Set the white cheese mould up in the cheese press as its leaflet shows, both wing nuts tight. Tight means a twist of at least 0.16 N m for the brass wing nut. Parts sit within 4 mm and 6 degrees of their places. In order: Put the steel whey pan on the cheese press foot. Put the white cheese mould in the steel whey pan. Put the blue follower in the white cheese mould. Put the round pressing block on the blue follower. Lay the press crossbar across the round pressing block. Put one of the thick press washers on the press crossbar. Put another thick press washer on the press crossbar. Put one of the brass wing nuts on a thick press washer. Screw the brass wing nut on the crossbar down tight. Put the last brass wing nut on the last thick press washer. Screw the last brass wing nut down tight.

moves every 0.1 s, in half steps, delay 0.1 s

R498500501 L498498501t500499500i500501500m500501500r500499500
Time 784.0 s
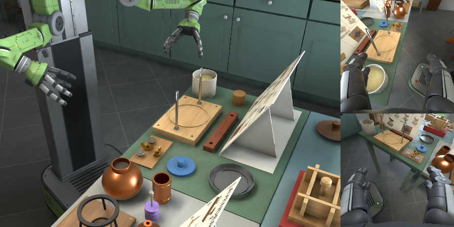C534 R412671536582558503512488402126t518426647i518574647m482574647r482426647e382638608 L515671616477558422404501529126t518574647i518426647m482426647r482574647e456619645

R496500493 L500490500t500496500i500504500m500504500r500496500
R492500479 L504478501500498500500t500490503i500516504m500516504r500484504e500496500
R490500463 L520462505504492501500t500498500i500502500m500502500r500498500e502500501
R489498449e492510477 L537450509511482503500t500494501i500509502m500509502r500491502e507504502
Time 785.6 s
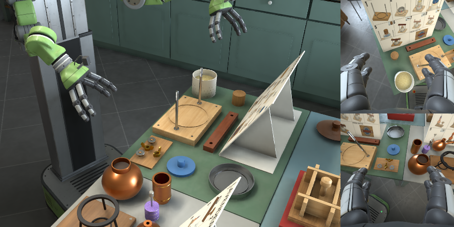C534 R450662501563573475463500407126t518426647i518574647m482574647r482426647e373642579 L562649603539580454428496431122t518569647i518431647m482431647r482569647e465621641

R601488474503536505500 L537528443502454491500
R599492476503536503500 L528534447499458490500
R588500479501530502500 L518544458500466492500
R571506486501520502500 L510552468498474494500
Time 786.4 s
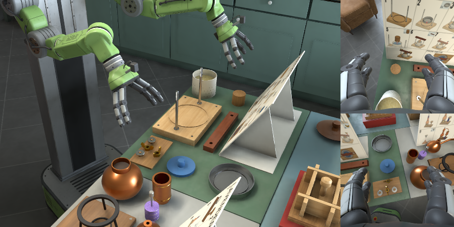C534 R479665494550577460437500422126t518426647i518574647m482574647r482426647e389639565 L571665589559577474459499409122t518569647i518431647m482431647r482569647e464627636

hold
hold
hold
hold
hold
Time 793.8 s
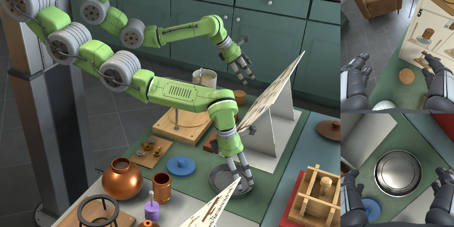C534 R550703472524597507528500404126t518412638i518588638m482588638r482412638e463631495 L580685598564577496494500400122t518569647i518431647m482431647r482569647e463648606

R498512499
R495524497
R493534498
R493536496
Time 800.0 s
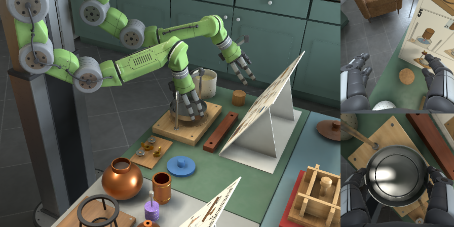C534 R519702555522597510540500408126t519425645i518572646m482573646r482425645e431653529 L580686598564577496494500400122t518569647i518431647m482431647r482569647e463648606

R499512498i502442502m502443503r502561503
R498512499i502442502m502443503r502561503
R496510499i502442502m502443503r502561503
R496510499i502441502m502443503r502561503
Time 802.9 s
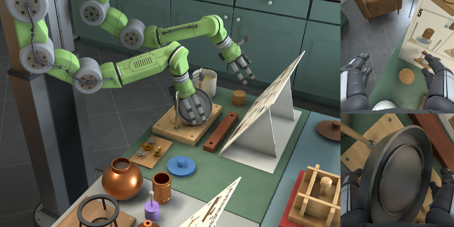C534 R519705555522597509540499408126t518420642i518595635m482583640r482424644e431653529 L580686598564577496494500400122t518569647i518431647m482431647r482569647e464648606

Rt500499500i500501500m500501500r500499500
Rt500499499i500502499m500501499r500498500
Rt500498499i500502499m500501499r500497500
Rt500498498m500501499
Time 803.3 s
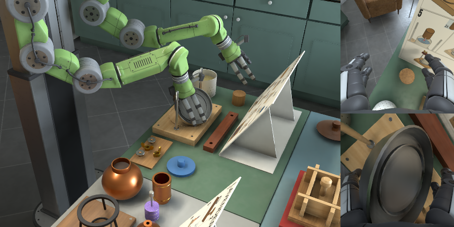C534 R519706556522597509540499408126t518417641i518596634m482586639r482421644e431654529 L580686598564577496494500400122t518569647i518431647m482431647r482569647e464648606

Rm500501499r500499500
Rt500497498m500502498r500498499
Ri500499500
R497504495t500496497i500501499m500503498r500496498
R497502495t500495496r500494496
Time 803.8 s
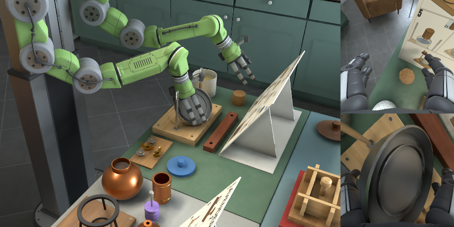C534 R519706556522597509540499409126t518413638i518596634m482588637r482419643e431654529 L580686598564577496494500400122t518569647i518431647m482431647r482569647e464648606

Rt500494495i500503497m500503498r500490492
R499502496t500494496m500504498r500490492
Rt500494496i500502498m500505498r500491494
R497500497t500496497i500500499m500504498
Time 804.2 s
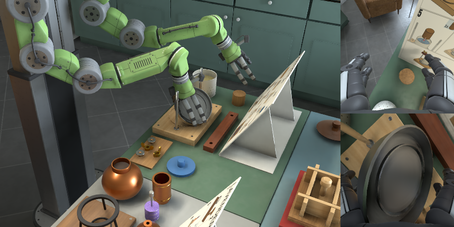C534 R519706555522597509540499408126t518405632i518599631m482592635r482409635e431654529 L580686598564577496494500400122t518569647i518431647m482431647r482569647e464648606

Rt500496497m500504498r500496498
Rt500498498i500498501
hold
Rt500501500
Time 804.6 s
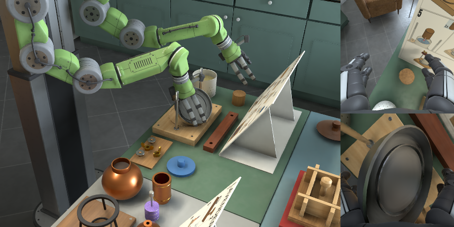C534 R519706555522597509540500408126t518402629i518597632m482597632r482404633e431653529 L580686598564577496494500400122t518569647i518431647m482431647r482569647e464648606

Rt500502501
Rt500502502
Rt500502502
R499502496500500500500t500500501i500498501m500498501r500502501
R500498494493500498500t500502501i500496502r500503501
R499496490486500495500t500505503i500493505m500494504r500507504
R501494489484500494500
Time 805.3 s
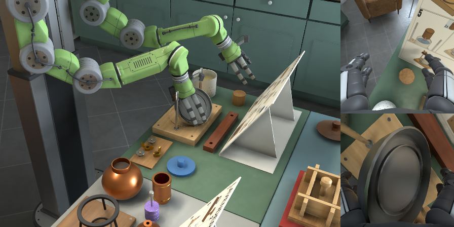C534 R519705554525597503540492409126t518406632i518592635m482593635r482408635e431654530 L580686598564577496494500400122t518569647i518431647m482431647r482569647e464648606

R501492489484500494500t500504504i500494504m500494504r500506504
R501490489482500494500t500504503i500494503m500494503r500505503
R501488489482500494500t500506504i500493503m500493503r500507503
R502488491486502493500t500506504i500494503m500494503r500506503
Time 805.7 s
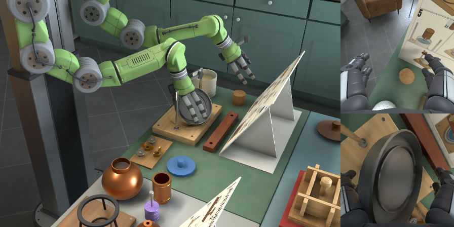C534 R520703552529595492540480410126t518410635i518585639m482587638r482414639e430654531 L580686598564577496494500400122t518569647i518431647m482431647r482569647e464648606

R500486494488500493500i500496502m500496502
R499488496488500495500i500497502m500497502r500503502
R498488499491500496500t500502502i500497502m500497502r500503502
R498490501493500498500t500503502i500497502m500497502r500503502
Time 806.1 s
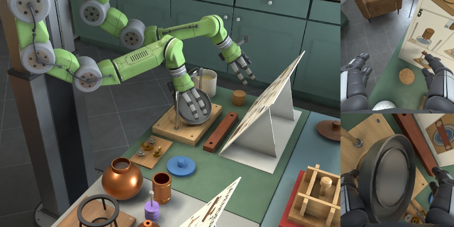C534 R520701551532593484539471412126t518414638i518581642m482582641r482419641e429654533 L580686598564577496494500400122t518569647i518431647m482431647r482569647e463648606

R496492501496500499500t500504503i500496502m500497502r500503502
R495494503t500504503i500496502m500496502r500504502
R495496505t500504502i500496502m500496502
R496498507t500499500i500507497m500505498r500494498
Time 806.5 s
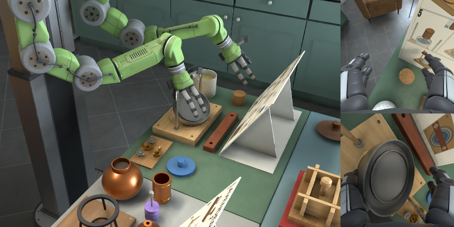C534 R520700552533593482539469413126t518418641i518576644m482578643r482423643e429653533 L580686598564577496494500400122t518569647i518431647m482431647r482569647e464648606

R495498505t500497499
R495498505m500505498
R495498505r500498499
R495498505
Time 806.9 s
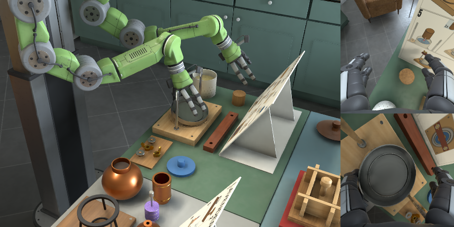C534 R519699553533593482539469413126t518415640i518584641m482584641r482415640e429653534 L580686598564577496494500400122t518569647i518431647m482431647r482569647e463648606

R495500505t500501501
Rr500502501
R497498503t500501500
R495498505
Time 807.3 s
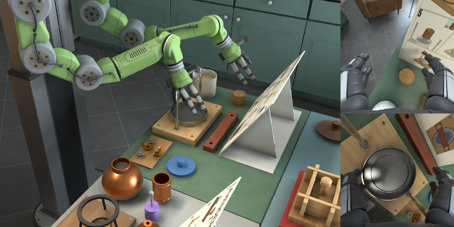C534 R519700554533593482539469413126t518416641i518584641m482584641r482415640e429653534 L580686598564577496494500400122t518569647i518431647m482431647r482569647e463648606

R495498505
R495500505
R495500505
R495498505
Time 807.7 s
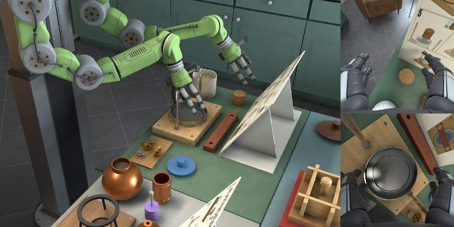C534 R519700556533593482539469413126t518416640i518584641m482584641r482416641e429653535 L580686598564577496494500400122t518569647i518431647m482431647r482569647e463648606

R495498505
hold
hold
hold
R498494499e500498500 L498494499e500490500
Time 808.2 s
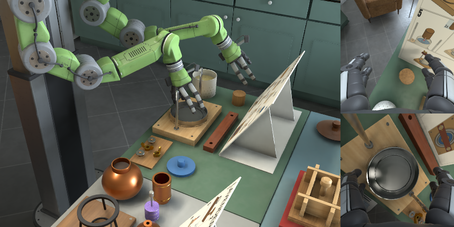C534 R518700556533593482539469413126t518416640i518584641m482584641r482416641e429653535 L580686598564577496494500400122t518569647i518431647m482431647r482569647e463648606

R498482499e500488500 L498482501e500478500
R498468499e501476502 L498466501e500470500
R496458501e502468501 L498456499e502470499
R496462501e501468502 L496460499e502470499
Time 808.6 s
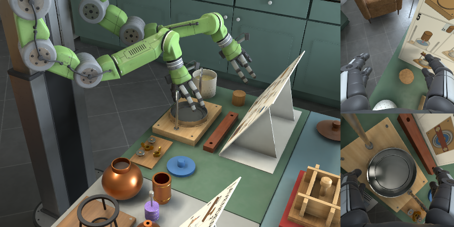C534 R518695556533593482539469413126t518416640i518584641m482584641r482416641e429649535 L580681598564577496494500400122t518569647i518431647m482431647r482569647e464643606

R498468499e500470500 L498468499e502470499
R498470499e500470500 L498470499e502470499
R498470499e500470500 L498468499e502470499
R498470499e500470500 L498468501e502470499
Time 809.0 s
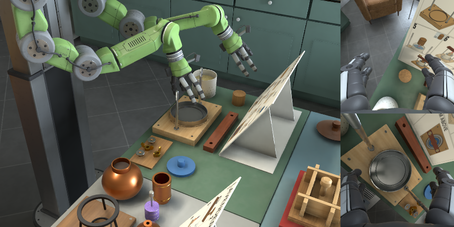C534 R518688556533593482539469413126t518416640i518584641m482584641r482416641e429642535 L580674598564577496494500400122t518569647i518431647m482431647r482569647e464636606

R498470499e500470500 L498468501e502472499
R498470501e501472502 L496468499e500470500
R496472499e500472500 L498470499e500472500
R498472499e500472500 L498472499e502472499
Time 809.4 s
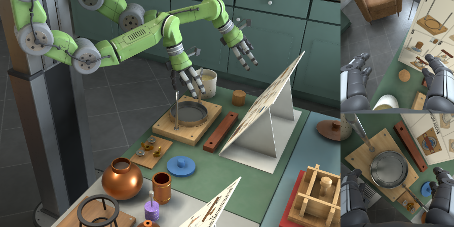C534 R518681556533593482539469413126t518416640i518584641m482584641r482416641e429636535 L580667598564577496494500400122t518569647i518431647m482431647r482569647e464630606

R498476499e498472501 L498476499e500474500
Re498478501 Le498480499
hold
hold
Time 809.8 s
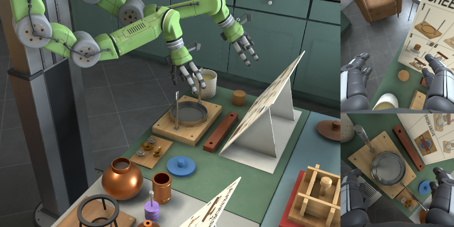C534 R518678556533593482539469413126t518416640i518584641m482584641r482416641e429632535 L580664598564577496494500400122t518569647i518431647m482431647r482569647e463626606

hold
hold
R498486499 L498504501
R500476494t500502501i500498501m500496502r500504502 L498512501
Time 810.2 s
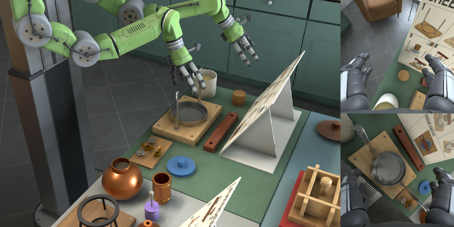C534 R518676556533593482539469413126t518416640i518584641m482584641r482416641e429631535 L580665598564577496494500400122t518569647i518431647m482431647r482569647e463626606

R508474477501502498500t500507505i500492505m500491505r500509505 L498516501
R519478456501506496500t500511506i500489506m500488505r500512506 L498516501
R525484429504514491500t500510505i500489505m500489504r500511504 L498510501
R526490410506522484500t500508502i500489502m500491502r500510502
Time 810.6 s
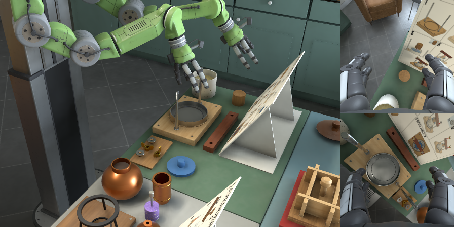C534 R522673547535592481533469411126t518426646i518574646m482572646r482427646e430631532 L581668599564577496494500400122t518569647i518431647m482431647r482569647e463627606

R520496402509528481500t500505501i500489501m500489501r500511501
R510500398511528479500t500504500i500488500m500488500r500512500
R502502398511528479500t500505500i500489500m500489500r500511500
R494506400511528479500t500509500i500489500m500489500r500511500
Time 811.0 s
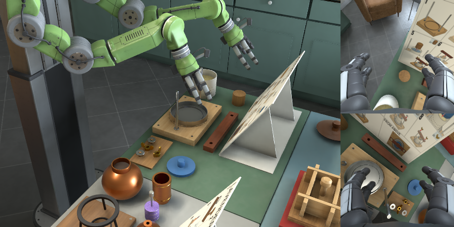C534 R526673523545587481507475403107t518435647i518558647m482557647r482443647e424634525 L581668599564577496494500400122t518569647i518431647m482431647r482569647e463627606

R487508402511526480500t500509500i500489500m500489500r500511500
R477510405511526480500t500509500i500489500m500489500r500511500
R469514405513526480500t500508500i500489500m500489500r500511500
R464518408513524480500t500509499i500488500m500488500r500511500 L498498499
